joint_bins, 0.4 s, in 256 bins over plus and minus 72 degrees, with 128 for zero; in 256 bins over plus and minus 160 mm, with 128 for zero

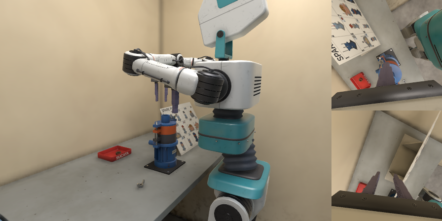R joints 115 37 -110 65 -70 95 -80, 566 -300 303, 0 0 -100, -97 -26 0, 50. L joints 105 2 -83 97 -74 95 -15, 332 -69 280, 0 -1 -100, -93 38 0, 0. Torso joints 400. Base. Camera -190 880 457, 51 -84 -16, -85 -52 1

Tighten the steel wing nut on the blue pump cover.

128 128 128 128 128 128 128 100 128 128 128 129 128 128 129 0 128 128 128 128
